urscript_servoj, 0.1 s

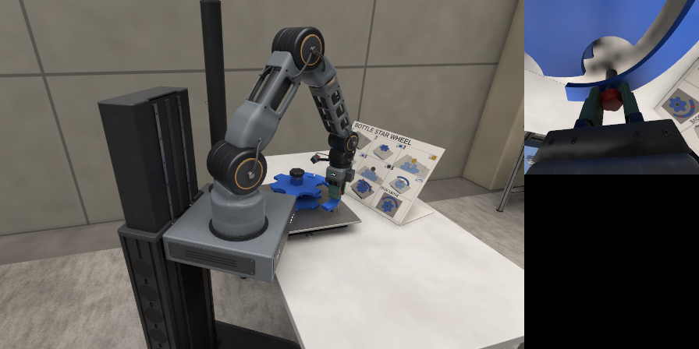R joints -52 29 119 0 32 72, 298 309 125, 0 0 -100, 34 94 0, 30. Torso joints 578. Base. Camera 306 -607 607, -26 87 -42, 96 29 0
servoj([-0.9130, 0.4981, 2.0845, 0.0033, 0.5631, 1.2525])
rq_move(174)
set_torso([0.578])
set_base([0.000, 0.000, 0.0000])

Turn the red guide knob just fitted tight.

servoj([-0.9172, 0.4961, 2.0846, -0.0105, 0.5645, 1.6349])
rq_move(200)
set_base([0.000, 0.000, -0.0005])
